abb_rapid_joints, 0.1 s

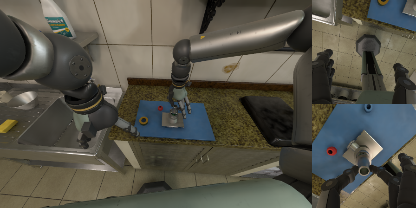R joints 124 27 -123 107 -68 24 -51, 507 -157 164, -2 -4 -100, -80 -60 4, 19, tips 0 -19 144, 23 79 145, 0 17 146, -23 81 144. L joints 148 36 -100 142 -63 47 -66, 292 115 302, 0 0 -100, 0 -100 0, 126, tips 0 76 145, 23 -74 147, 0 -74 147, -23 -74 147. Torso joints 888. Base. Camera 134 -8 609, 67 -7 -74, -10 -99 0
T_ROB_R: MoveAbsJ [123.6,26.8,-122.9,107.2,-68.3,24.2,-51.3], vmax, fine, tool0;
T_ROB_R: g_MoveTo 18.5;
T_ROB_R: Set_thumb [0.0,-18.9,144.3];
T_ROB_R: Set_index [23.0,78.9,144.8];
T_ROB_R: Set_middle [0.0,17.3,146.1];
T_ROB_R: Set_ring [-23.0,81.2,144.1];
T_ROB_L: MoveAbsJ [148.4,35.6,-100.4,142.2,-63.2,47.3,-66.1], vmax, fine, tool0;
T_ROB_L: g_MoveTo 126.1;
T_ROB_L: Set_thumb [0.0,75.7,144.9];
T_ROB_L: Set_index [23.0,-74.1,146.5];
T_ROB_L: Set_middle [0.0,-74.1,146.5];
T_ROB_L: Set_ring [-23.0,-74.1,146.5];
Set_torso [887.7];
Set_base [0.0,0.0,0.0];

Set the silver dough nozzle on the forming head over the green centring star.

T_ROB_R: MoveAbsJ [122.1,26.8,-123.3,107.4,-67.4,22.5,-50.8], vmax, fine, tool0;
T_ROB_R: g_MoveTo 3.9;
T_ROB_R: Set_thumb [0.0,-3.9,138.5];
T_ROB_R: Set_index [23.0,78.8,144.9];
T_ROB_R: Set_middle [0.0,-5.3,136.5];
T_ROB_R: Set_ring [-23.0,80.8,144.2];
T_ROB_L: MoveAbsJ [148.4,35.6,-100.4,142.2,-63.2,47.3,-66.0], vmax, fine, tool0;
